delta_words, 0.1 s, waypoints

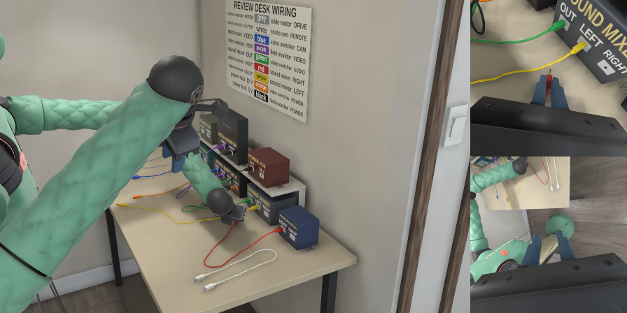R -128 344 811, -15 85 50, 51 50 -70, 30. L -7 864 1456, 26 71 66, 93 0 -37, 11. Base. Camera 890, -1 39 92, 100 1 0

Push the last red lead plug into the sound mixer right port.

R right 0 tipnear 1 L up 13 away 1 ccw 1 close 6 B500500500
